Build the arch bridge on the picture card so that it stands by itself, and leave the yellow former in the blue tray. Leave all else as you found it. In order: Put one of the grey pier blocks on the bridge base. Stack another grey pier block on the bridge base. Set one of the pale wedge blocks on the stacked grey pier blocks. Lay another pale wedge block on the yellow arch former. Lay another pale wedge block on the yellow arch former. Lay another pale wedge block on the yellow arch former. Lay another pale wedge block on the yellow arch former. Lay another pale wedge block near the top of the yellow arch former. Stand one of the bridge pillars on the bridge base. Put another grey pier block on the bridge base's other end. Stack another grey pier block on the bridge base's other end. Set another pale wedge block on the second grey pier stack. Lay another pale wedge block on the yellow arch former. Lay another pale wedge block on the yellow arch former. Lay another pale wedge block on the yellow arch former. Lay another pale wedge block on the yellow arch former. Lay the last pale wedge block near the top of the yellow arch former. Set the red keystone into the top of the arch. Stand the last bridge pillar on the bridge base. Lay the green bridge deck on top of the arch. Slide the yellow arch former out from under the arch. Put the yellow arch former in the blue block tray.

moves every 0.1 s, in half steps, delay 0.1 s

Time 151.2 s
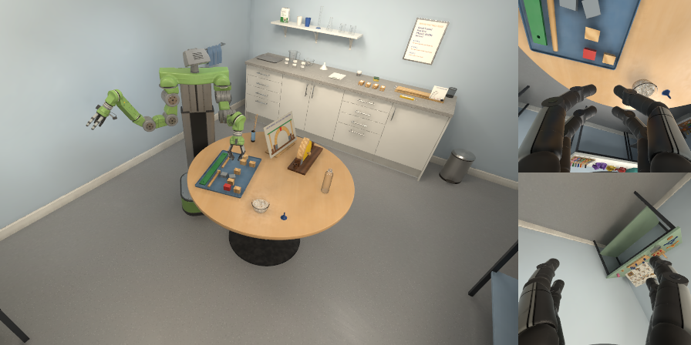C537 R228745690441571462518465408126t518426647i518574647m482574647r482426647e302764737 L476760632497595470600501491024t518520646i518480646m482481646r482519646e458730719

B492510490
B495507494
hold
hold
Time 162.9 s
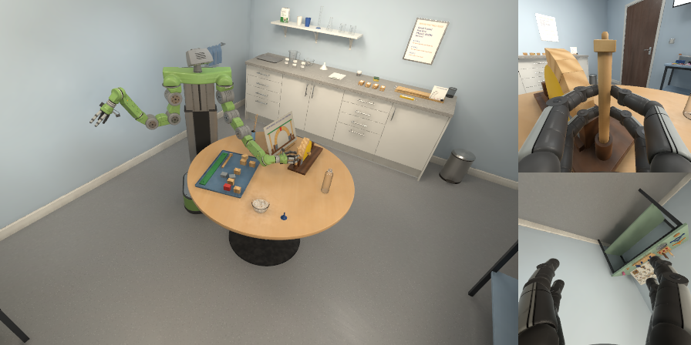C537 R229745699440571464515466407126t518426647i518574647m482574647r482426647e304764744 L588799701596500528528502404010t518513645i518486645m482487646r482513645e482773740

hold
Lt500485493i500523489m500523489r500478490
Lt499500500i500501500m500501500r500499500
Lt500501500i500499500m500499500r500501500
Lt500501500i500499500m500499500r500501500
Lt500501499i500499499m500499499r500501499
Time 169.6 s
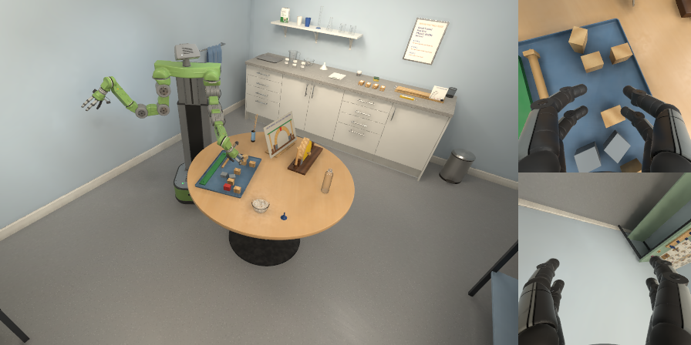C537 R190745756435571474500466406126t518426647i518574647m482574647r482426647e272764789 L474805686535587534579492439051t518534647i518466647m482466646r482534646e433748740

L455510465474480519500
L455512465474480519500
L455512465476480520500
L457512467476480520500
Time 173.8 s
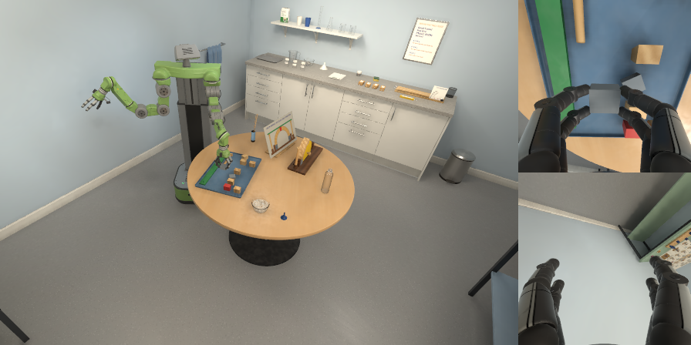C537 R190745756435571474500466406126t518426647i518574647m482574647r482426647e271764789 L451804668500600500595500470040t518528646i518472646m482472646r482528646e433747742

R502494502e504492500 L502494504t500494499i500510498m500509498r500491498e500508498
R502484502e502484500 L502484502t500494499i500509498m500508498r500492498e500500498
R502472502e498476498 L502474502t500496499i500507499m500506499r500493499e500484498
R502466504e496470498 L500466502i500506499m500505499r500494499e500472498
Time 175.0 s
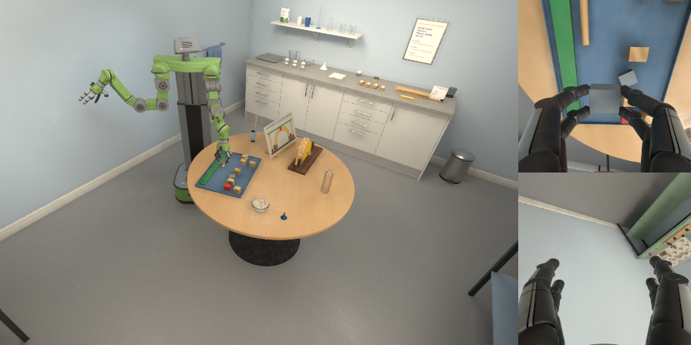C537 R190731756435571474500466406126t518426647i518574647m482574647r482426647e271751789 L451790668500600500595500470041t518529647i518472647m482472646r482528646e433737742

R502470502e500472498 L502472502t500496499i500507498m500506499r500493499e500472498
R502474502e500474500 L502474502i500506499m500505499r500495499e500474498
R502472502e500474498 L502474502e500474500
R502474502e500476498 L500474502t500497499i501505499m501504499e500474500
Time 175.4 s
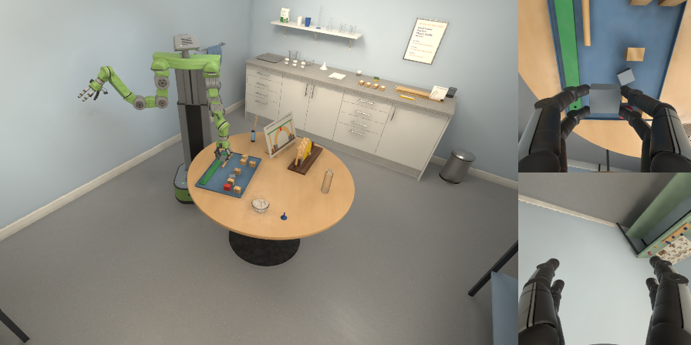C537 R190725756435571474500466406126t518426647i518574647m482574647r482426647e271745789 L451785668500600500595500470041t518529647i518472647m482471646r482529646e433731742

R502476502e500476498 L502474502e500476500
R502478502e500478500 L502476504r501495499e500478500
R502476502e500476500 L502476504i501505499r501495499e500476500
R502472502e500474498 L500474502t500495499i501507498m501506499r501494499e500474498
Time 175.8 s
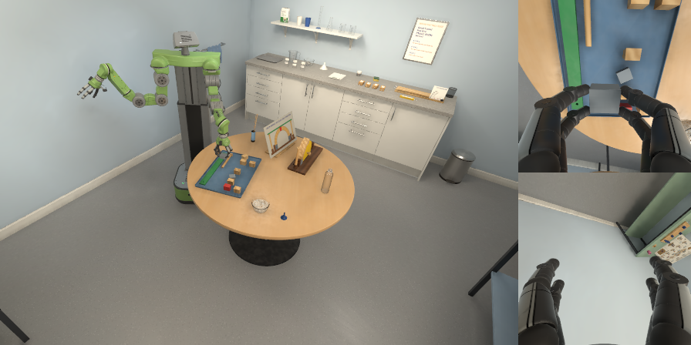C537 R190720756435571474500466406126t518426647i518574647m482574647r482426647e271740789 L451779668500600500595500470041t518529646i518471647m482471646r482529646e433726742

R502472502e500474498 L502474502i501507498m501506499e500474498
R502474502e500476498 L502474502i501508498m501507499r501492498e500474498
R502472504e498474498 L502472502i501508498m501507499r501492498e500474498
R502472504e498474500 L500472502m501507499e500474498
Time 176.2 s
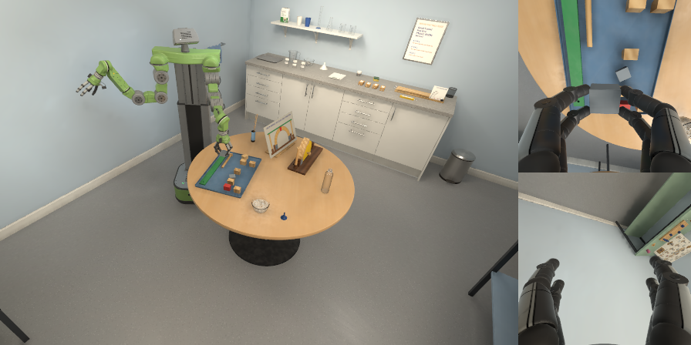C537 R190715756435571474500466406126t518426647i518574647m482574647r482426647e271735789 L451774668500600500595500470041t518529646i518472646m482471646r482529646e433721742

R502474502e500476498 L500474502m501507499e500476498
R502478502e500478498 L502478504e500478498
R502476502e500478498 L502478502e500478500
R502476502e500478498 L502478502i501507499m501506499r501493499e500476498
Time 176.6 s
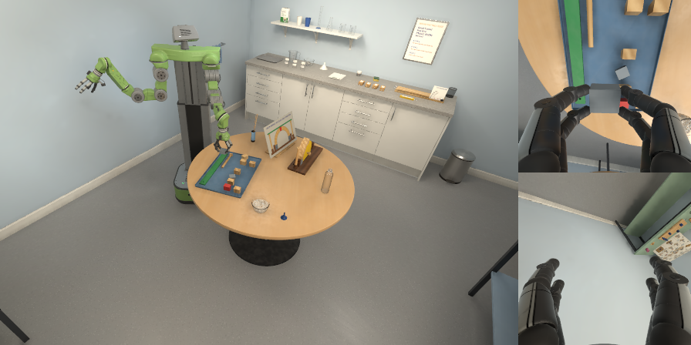C537 R190710756435571474500466406126t518426647i518574647m482574647r482426647e271730789 L451769668500600500595500470041t518529646i518472646m482471646r482529646e433716742

R502476502e500478498 L502476502e500476498
R502478502e500478500 L502476504e500478500
R502476502e500476498 L502474504i501507498m501506498r501494498e500476500
R502476504e500478500 L502476502t500496499i501507498m501506498r501494498e500476498
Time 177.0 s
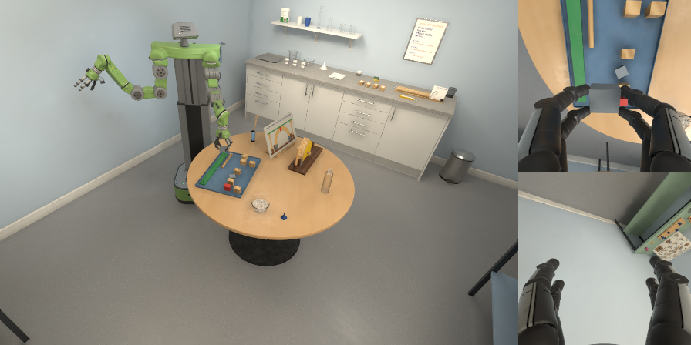C537 R190705756435571474500466406126t518426647i518574647m482574647r482426647e271725789 L451764668500600500595500470041t518529646i518472647m482471646r482529646e433711742

R502476504e500480500 L502478502i501506499m501505499r501494499e500478498
R502476502e498478498 L500478502i501506499m501505499r501494499e500478498
R502476502e500478498 L500478502e500478498
R502478502e500478498 L502478502t500495499i501508498m501507498r501492498e500478498
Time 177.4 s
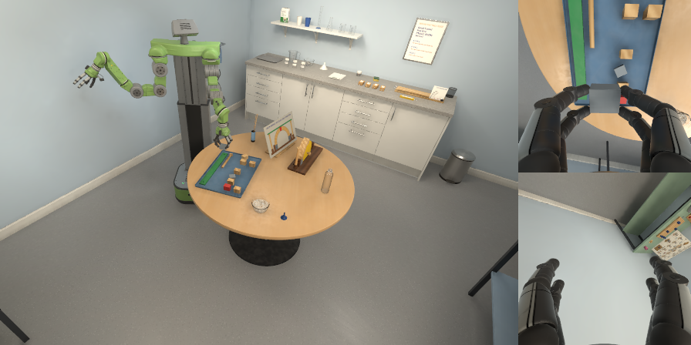C537 R190701756435571474500466406126t518426647i518574647m482574647r482426647e271720789 L451760668500600500595500470041t518529646i518471647m482471646r482529646e433706742

R502478502e500480498 L502478504i501508498m501508498r501492498e500478500
R502476502e500478498 L502478504t500494499i501509498m501508498r501492498e500478500
R502476504e500478498 L502476502i501508498m501507499r501492498e500478498
R502478504e500480500 L502478502e500478498
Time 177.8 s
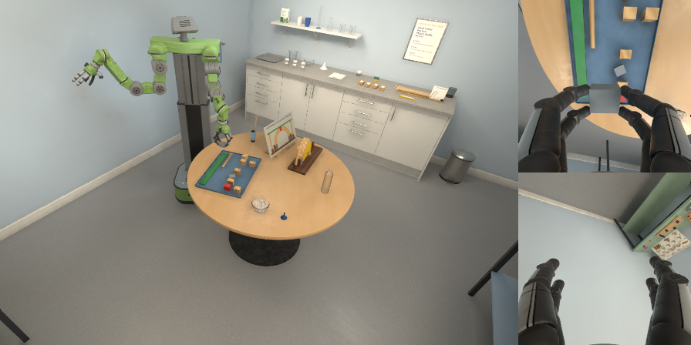C537 R190696756435571474500466406126t518426647i518574647m482574647r482426647e271716789 L451755668500600500595500470041t518529646i518472646m482472646r482529646e433702742

R502480502e500480498 L502478502e500478498
R502480502e500480498 L502480502t500495499i501507499m501507499r501493499e500480498
R502480502e500482498 L502480502t500496499i501507499m501506499r501494499e500482498
R502480502e500482498 L500482504i501506499m501506499r501494499e500482500
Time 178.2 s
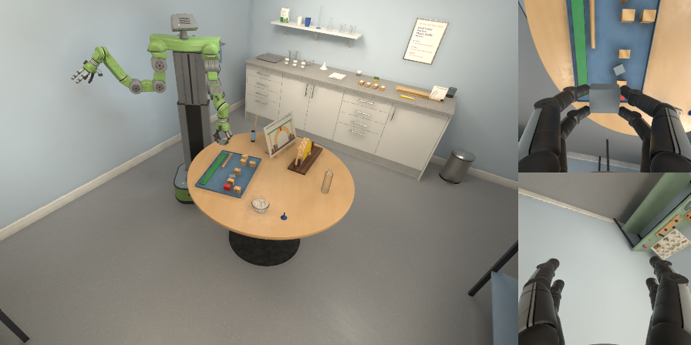C537 R190692756435571474500466406126t518426647i518574647m482574647r482426647e271711789 L451751668500600500595500470041t518528646i518471647m482471646r482528646e433697742

R502484502e502486498 L500486504t500497499i501506499m501505499r501495499e500482500
Re504492500 Li501505499m501504499r501495499e500488498
Re504496500 L502496502i501505499m501505499r501495499e500494498
Lt500496499i501507498m501506498r501494498
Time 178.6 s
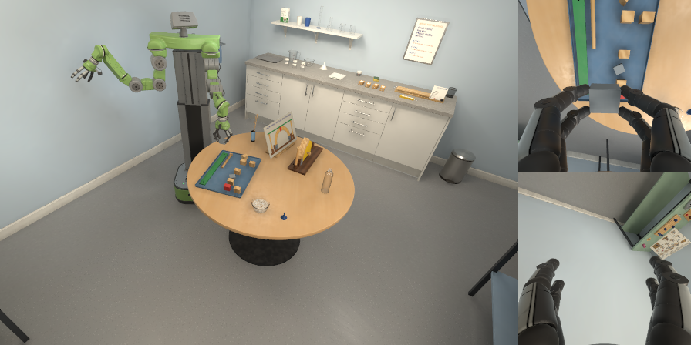C537 R190690756435571474500466406126t518426647i518574647m482574647r482426647e272708789 L451749668500600500595500470041t518529646i518471647m482471646r482529646e433694742

Lt500494499i501509498m501509498r501491498
Lt500493499i501510498m501509498r501490498
Li501511498m501510498r501489498
Li501510498m501509498r501490498 B501505503
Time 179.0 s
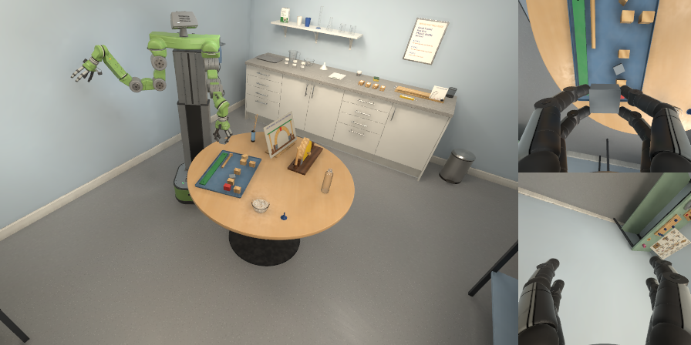C537 R190690756435571474500466406126t518426647i518574647m482574647r482426647e272708789 L451749668500600500595500470041t518528646i518472646m482472646r482528646e433694742

Lt500495499i501508499m501507499r501493499 B502514507
Lt500497499i501505499m501505499r501495499 B504523512
Lt500498499i501504499m501503499r501497499 B505531516
Lt500499499i501503499m501502499r501498499 B507539520
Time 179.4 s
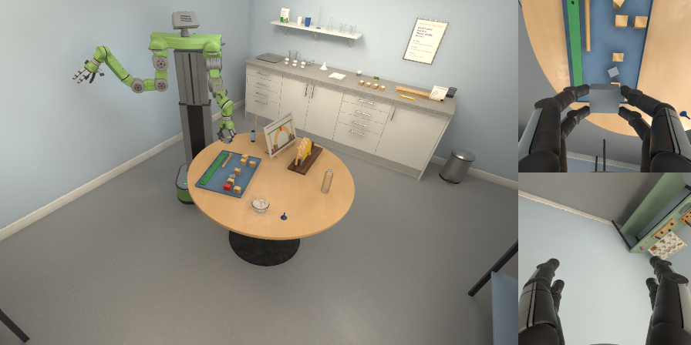C537 R197691751436571472502465406126t518426647i518574647m482574647r482426647e278708786 L461748669501600500596499473041t518529647i518471647m482471646r482529646e440694743

Li501503499m501503499r501497499 B508546523
L504500502t500494499i501508498m501507499r501492499 B508552527
Lt500490498i501514496m501513497r501486497 B508557530
Lt500486496i501520494m501519495r501480494 B509561532
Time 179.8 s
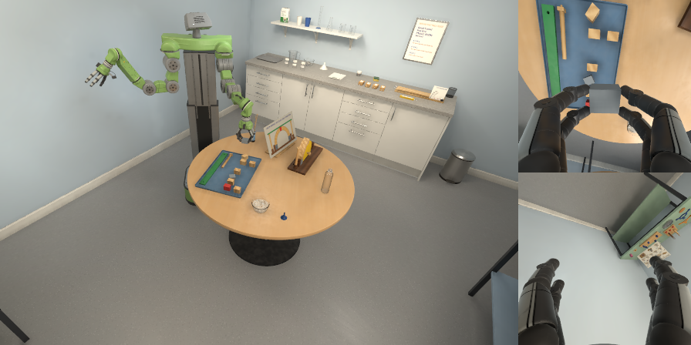C537 R225690736437571468509466407126t518426647i518574647m482574647r482426647e300708778 L494749674500600501598500480041t518529646i518472646m482471646r482529646e464694746

Lt500488497i501518495m501517496r501483495 B510564534
Lt500491498i501514497m501514497r501486497 B510566535
Lt500493499i502511498m501510498r501490498 B510568535
Lt500494499i502509498m502508498r502492498 B511568535
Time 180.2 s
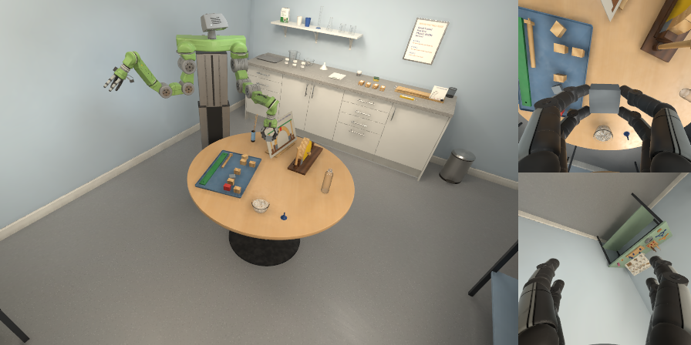C537 R262690719441571462519466408126t518426647i518574647m482574647r482426647e332708769 L536749685500600500599500490040t518528646i518472646m482472646r482528646e499694753

Lt500496499i502507499m502506499r502493499 B510566534
Lt500497499i502505499m502504499r502495499 B510563533
Li502504499m502503499r502496499 B509560532
R495500506 Li502504499m502504499r502496499 B509555529
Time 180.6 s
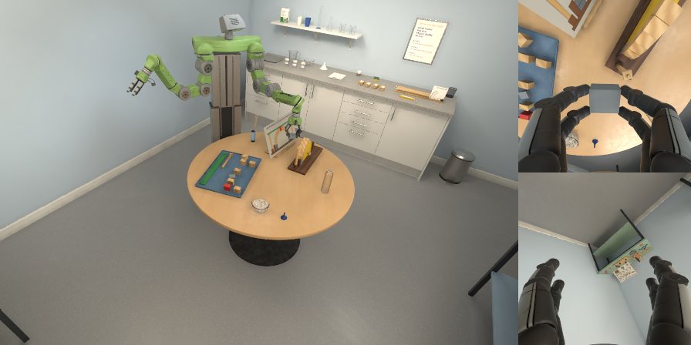C537 R303690707445571456528466410126t518426647i518574647m482574647r482426647e366708763 L578749700500600500600500500041t518529646i518472647m482471646r482529646e534694764

Lt500496499i502507499m502506499r502494499 B508550526
Lt500494499i502510498m502509498r502491498 B507543522
Lt500493499i502511498m502510498r502490498 B505536519
Li502510498m502509499r502491498 B504528515
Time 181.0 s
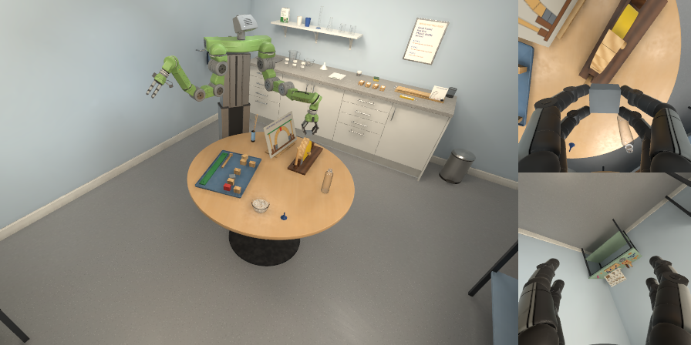C537 R332689700448571452534466413126t518426647i518574647m482574647r482426647e393708761 L608749713499600500600500507041t518529646i518472647m482471646r482528646e560694775

Lt500495499i502508498m502507499r502492498 B504520510
Lt500497499i502505499m502505499r502495499 B502511505
Lt500498499i502504499m502503499r502496499
Lt500498499i501503499m501502499r501498499
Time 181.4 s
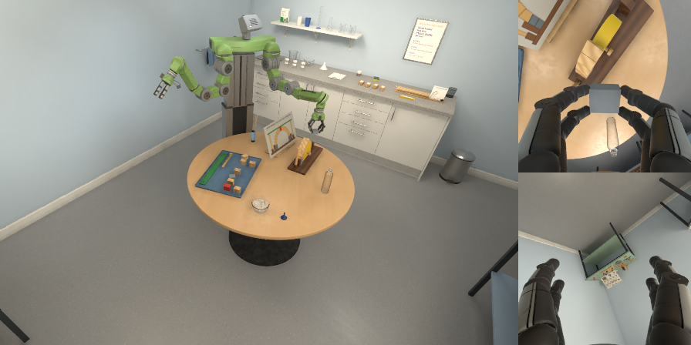C537 R343689699449571451537466414126t518426647i518574647m482574647r482426647e404708761 L618749719499600500600501510041t518529647i518472647m482471646r482529646e571694780

Lt500497499i501504499m501503499r501496499
Lt500494499i502508498m502508498r502492498
Lt500490498i502514497m502513497r502486497
Lt500489497i502516496m502516496r502484496
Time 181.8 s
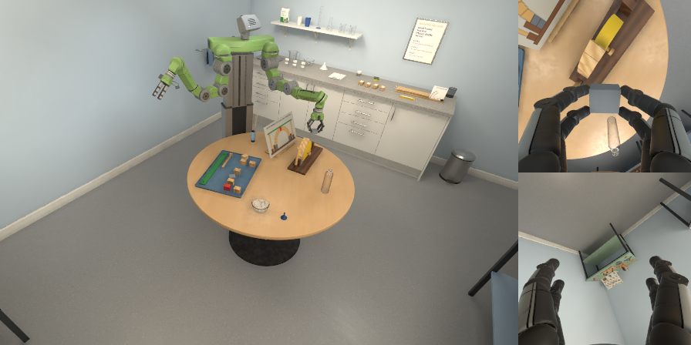C537 R341690698450571451536465413126t518426647i518574647m482574647r482426647e404708761 L616749718500600500600500510041t518529646i518471646m482471646r482529646e571694780

Lt500491498i502515497m502514497r502486497
Lt500493498i502511497m502511498r502489498
Lt500494499i502509498m502508499r502492499
Lt500496499i502507499m502506499r502494499
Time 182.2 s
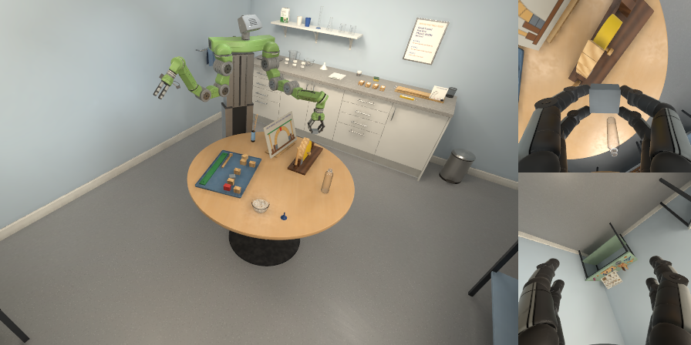C537 R342690698450571451537466414126t518426647i518574647m482574647r482426647e405708761 L617749719500600500600500510040t518528646i518472646m482472646r482528646e571694780

L500498504t500497499i502506499m502505499r502495499
L502498518500506500500t500497499i502504499m502504499r502496499
L506500535500512500500t500497499i502504499m502503499r502496499
L510500557500518500500t500495499i502506498m502506498r502493498
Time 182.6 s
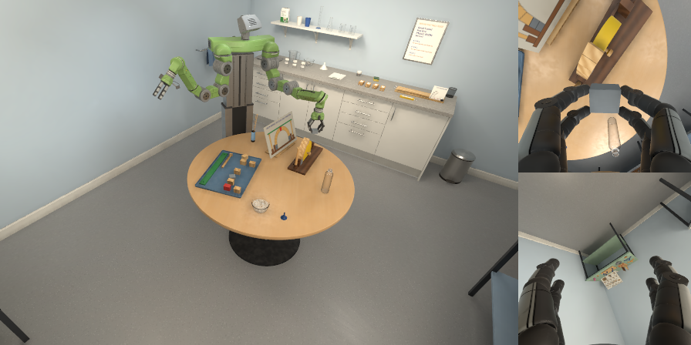C537 R342690698450571451536466413126t518426647i518574647m482574647r482426647e405708761 L617749721500600500600500507041t518529646i518471647m482471646r482529646e571695781

L514498576500524500500t500493499i502510498m502509498r502490498
L516498592500530502500t500492498i502512497m502511497r502489497
L517502602500534502500i502512497m502511497r502489497
L519514605500534500500t500494499i502510498m502509498r502491498
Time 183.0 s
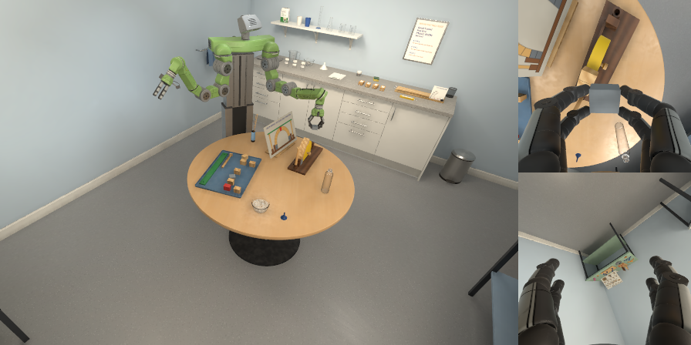C537 R342690699450571451536466413126t518426647i518574647m482574647r482426647e405708761 L620749737500600500599500488040t518528646i518472646m482472646r482528646e569701791

L520528601502534500500t500495499i502509498m502508499r502492498
L515552584502528500500i502508499m502507499r502493499
L511576566502522502500t500496499i502507499m502506499r502494499
L509594549502516502500i502507499m502506499r502494499
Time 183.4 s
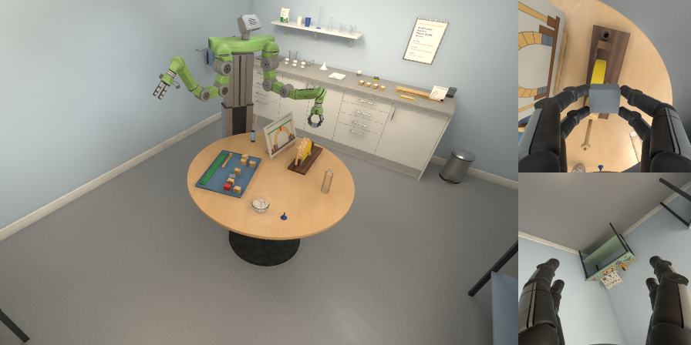C537 R342690699450571451536465414126t518426647i518574647m482574647r482426647e405708761 L623757756500600499594499466041t518528646i518471647m482471646r482528646e566710804

L506600537502512500500i502506499m502505499r502495499
L505602531500510498500t500497499i502506499m502505499r502495499
L505604529500510498500i502506499m502505499r502495499
L505600529500508498500t500496499i502506498m502505499r502495499
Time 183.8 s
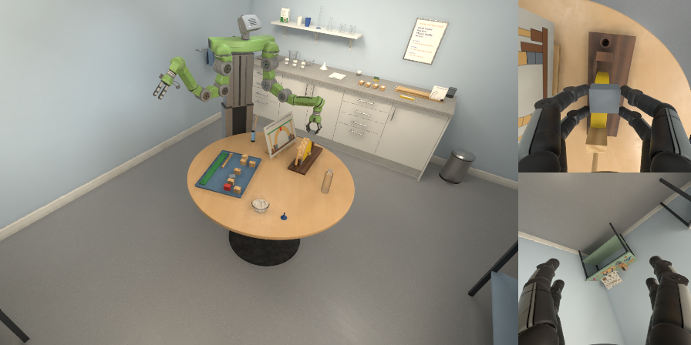C537 R342690698450571451536466413126t518426647i518574647m482574647r482426647e405708761 L624778763500600500590501457041t518529646i518471647m482471646r482529646e564722809

L503592526498508498500t500494499i502508498m502508498r502492498
L502574520498506500500t500493499i502510498m502510498r502490498
L503554514498504498500i502511498m502510498r502490498
L503528508i502510498m502509498r502491498
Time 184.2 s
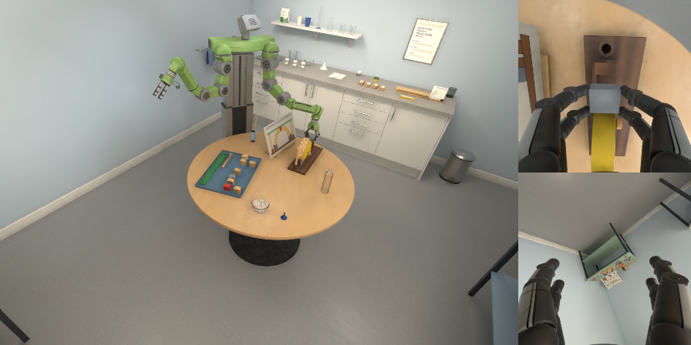C537 R342690699450571451536466414126t518426647i518574647m482574647r482426647e405708761 L625796768499600500588501453040t518528646i518472646m482472646r482528646e563729812

Lt500495499i502507499m502507499r502493499
L500498502500500500500t500497499i502505499m502504499r502495499
Lt500498499i502503499m502503499r502497499
Li501503499m501502499r501498499
L500500502t500497499i501505499m502504499r502496499
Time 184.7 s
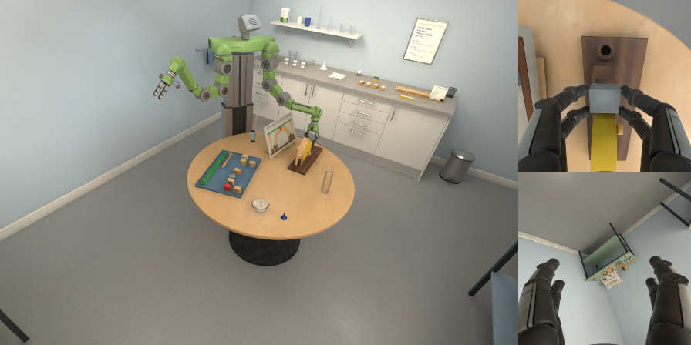C537 R342690699450571451536466413126t518426647i518574647m482574647r482426647e405708761 L625799769500600500588500452042t518529646i518471647m482471646r482529646e562731813

L500512500t500493499i502510498m502509499r502491498
L500524500t500489498i502515496m502515497r502485497
L500528500t500489497i502516495m502516496r502484496
L500526502t500491498i502513497m502512497r502487497
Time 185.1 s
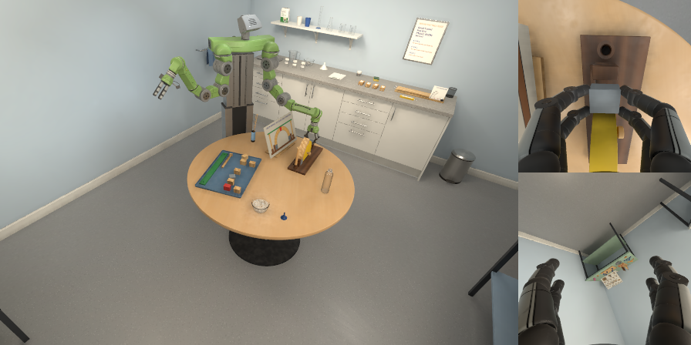C537 R342690699450571451536466413126t518426647i518574647m482574647r482426647e405708761 L625802768500600500588500452040t518528646i518472646m482472646r482528646e563731812

L502526504t500494498i502509498m502508498r502491498
L504524504t500496499i502506499m502506499r502494499
L502526502t500498499i502505499m502504499r502496499
L500532502i502504499m502503499r502497499
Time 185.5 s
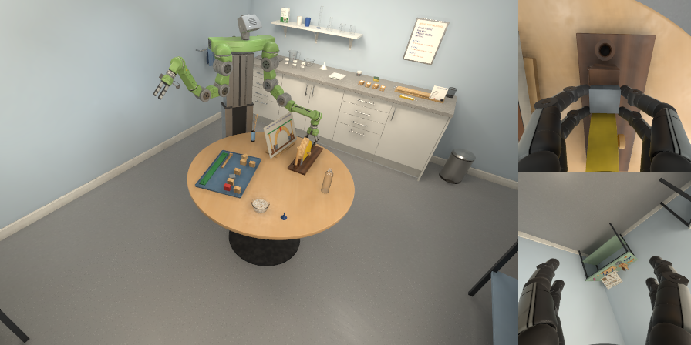C537 R342690699450571451536466413126t518426647i518574647m482574647r482426647e405708761 L626808768500600500588500452041t518529646i518472647m482471646r482528646e563732812

L500532502t500497499i502505499m502505499r502495499
L500530502t500493499i502509498m502509498r502491498
L500530502t500490498i502515496m502514497r502486497
L500526502i502515496m502514497r502486497
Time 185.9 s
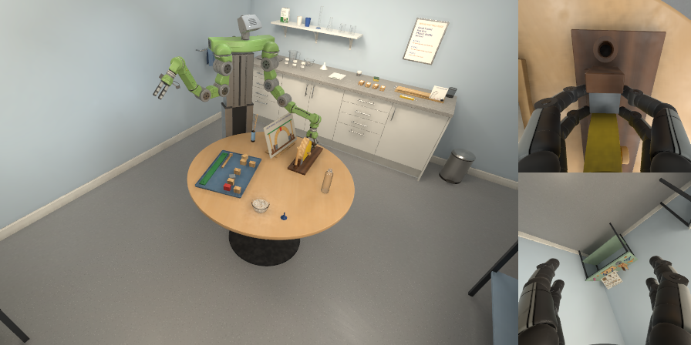C537 R342690698450571451536466413126t518426647i518574647m482574647r482426647e405708761 L626815769500600500588500452041t518528646i518472646m482471646r482528646e564733811

L500520502t500492498i502513497m502512497r502488497
L500516504t500494499i502509498m502508498r502491498
Lt500496499i502507499m502506499r502494499
Lt500497499i502505499m502504499r502495499
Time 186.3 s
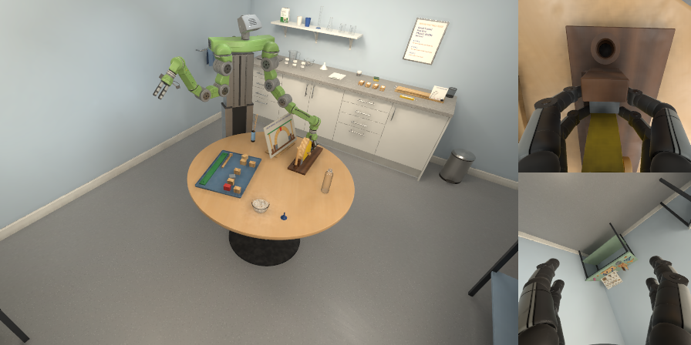C537 R342690698450571451536466413126t518426647i518574647m482574647r482426647e405708761 L626819769500600500588500452040t518528646i518472646m482472646r482528646e565734811

L500502502t500497499i502504499m502504499r502496499
Li502504499m502504499r502496499
Li502505499m502505499r502495499
Lt500499500i501502500m501502500r501498500
Lt500501500i500499500m500499500r500501500
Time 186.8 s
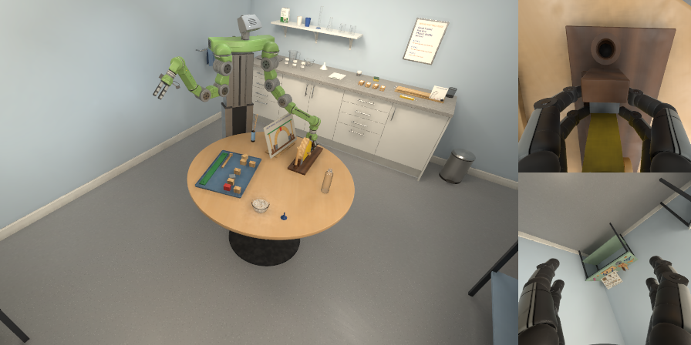C537 R342690699450571451536466413126t518426647i518574647m482574647r482426647e405708761 L626819769500600500588500452041t518529646i518472646m482471646r482529646e565734811

Lt500501500
Lt500502500i500498500m500498500r500502500
Lt500502500i500497500m500497500r500502500
Lt500503500i500496501m500496501r500503500
Lt500502500i500496501m500495501r500502500
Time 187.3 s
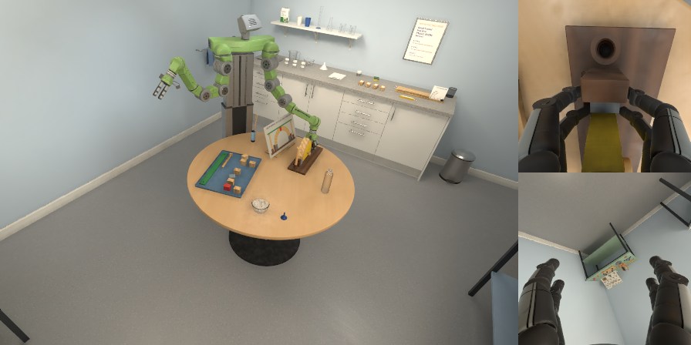C537 R342690698450571451536466413126t518426647i518574647m482574647r482426647e405708761 L626819769500600500588500452045t518531646i518470646m482470646r482531647e565734811

Li500496501
Li500496500m500495500
Li500496500
Li500496500
hold
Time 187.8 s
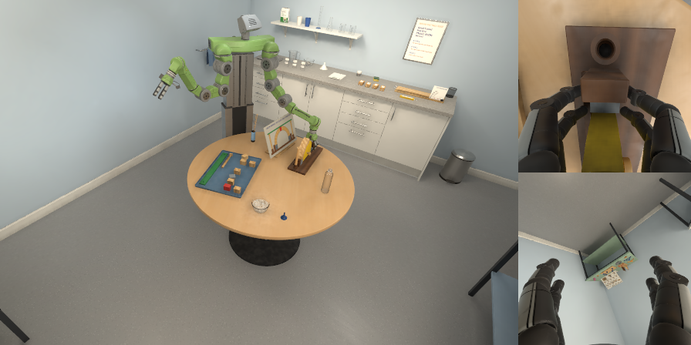C537 R342690698450571451536466413126t518426647i518574647m482574647r482426647e405708761 L626819769500600500588500452051t518533646i518466646m482465646r482533647e565734811

hold
L498484502t500503500i500494501m500495501r500503500
L498464502i500494501
L500440502i500498500m500498500r500503500
L500426502500498500500i500501500m500501500
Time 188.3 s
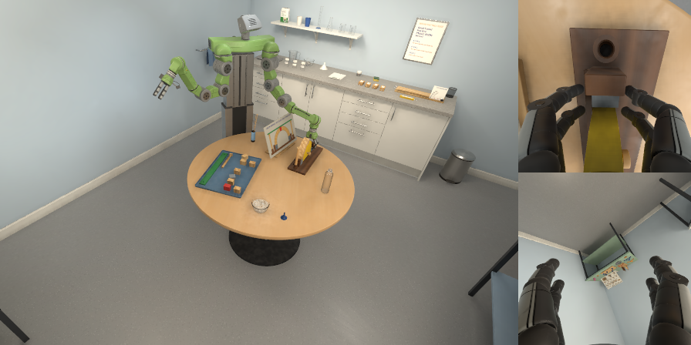C537 R342690698450571451536466413126t518426647i518574647m482574647r482426647e405708761 L625814769500600500588500452058t518536646i518461647m482461647r482535646e564734811

L498414500500496500500i500502500m500502500
L496408496500494502500
L493400491500490502500
L489394489500486502500
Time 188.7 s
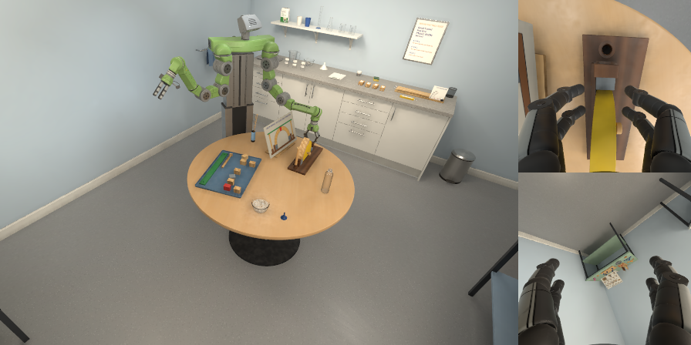C537 R342690699450571451536466413126t518426647i518574647m482574647r482426647e405708761 L625796768501600499589499455057t518536646i518463647m482463647r482536646e562731813

L487392487502484502500
L486392484502482502500e503464486
L480402480502476502500
L477416473500470502500
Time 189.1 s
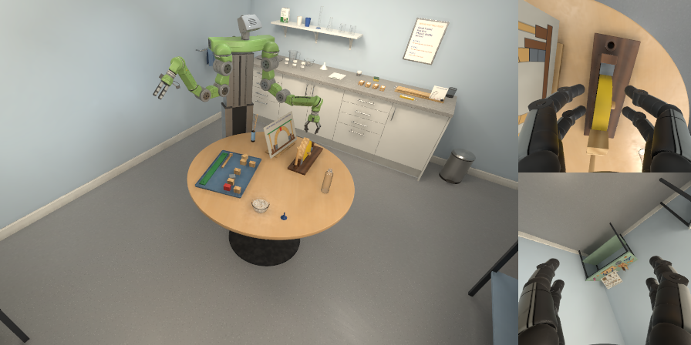C537 R342690698450571451536466413126t518426647i518574647m482574647r482426647e405708761 L622774764501600500594499467057t518536646i518463647m482463647r482536646e561724812

L471444469500466502500
L469470467500462502500
L469490467500462502500
L469496467500462500500
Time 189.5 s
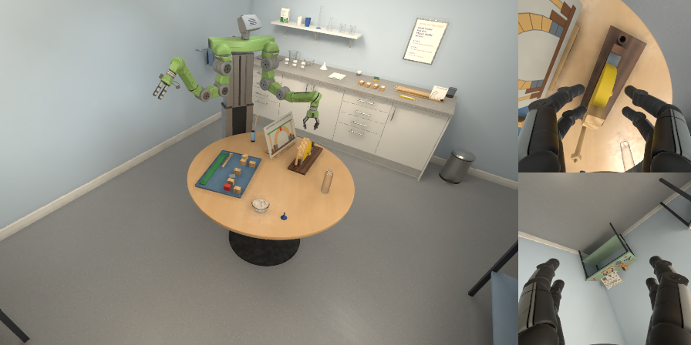C537 R342690699450571451536466413126t518426647i518574647m482574647r482426647e405708761 L616764757501600500600499492057t518536646i518463647m482463647r482536646e559717809

L471500469500464500500
L473498473500468500500
L478500480500474502500
L485500486500482502500
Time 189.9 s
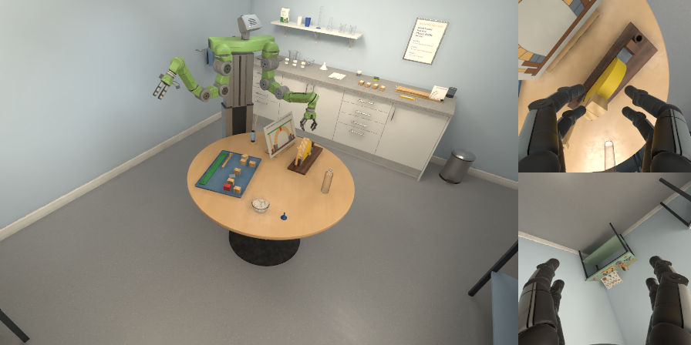C537 R342690698450571451536466413126t518426647i518574647m482574647r482426647e405708761 L609763751501600500599499517057t518536646i518463647m482463647r482536646e557715806

L493498493498490500500
hold
hold
hold
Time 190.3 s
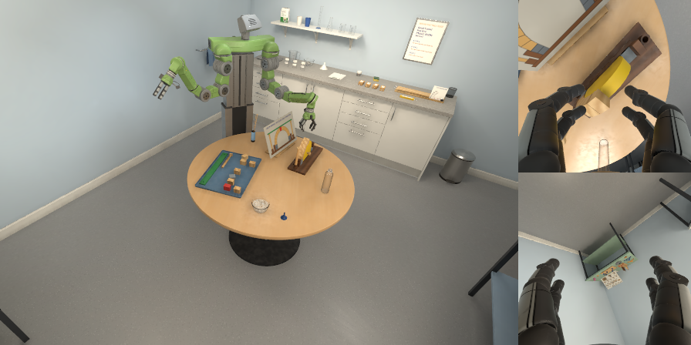C537 R342690698450571451536466413126t518426647i518574647m482574647r482426647e405708761 L608763749501600500597499524057t518536646i518463647m482463647r482536646e556714805

hold
hold
B499494496
B498483489
L496498502 B497470482
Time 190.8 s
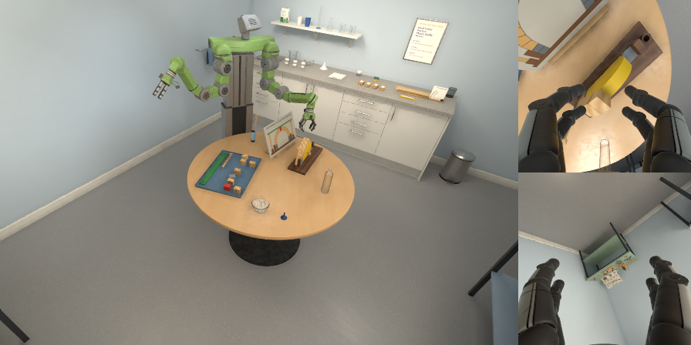C537 R340689699449571451536466413126t518426647i518574647m482574647r482426647e404708761 L607764748500600499597500523057t518536646i518463647m482463647r482536646e556714805

B496460476
B495452470
B494447467
B494446466
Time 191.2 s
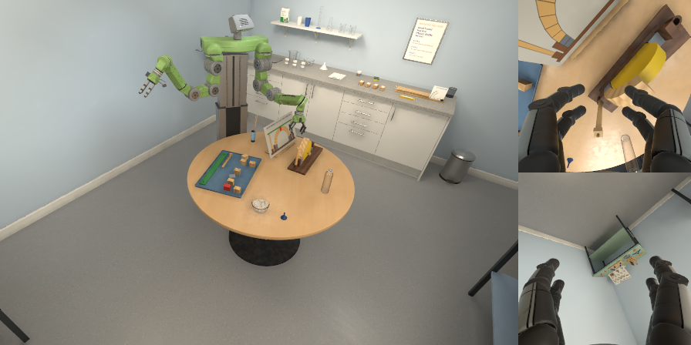C537 R313690704446571455529466411126t518426647i518574647m482574647r482426647e384708761 L582764732501600499599499515057t518536646i518463647m482463647r482536646e538714795

B494448468
B495453471
B496461475
B497471481
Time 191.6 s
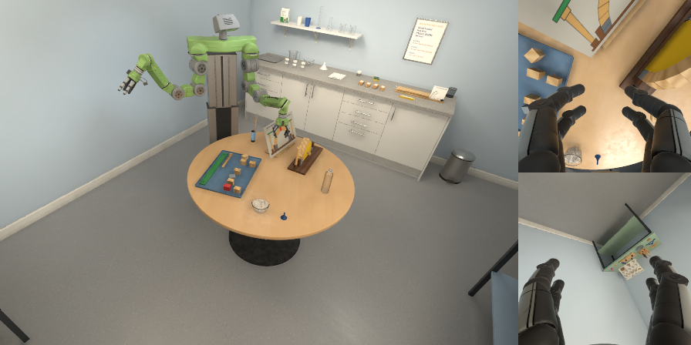C537 R280690714442571460521465408126t518426647i518574647m482574647r482426647e356708764 L551763717501600500600499506057t518536646i518463647m482463647r482536646e514714783

B498483489
B500492495
L510502503500500502500 B504491494
B508481489
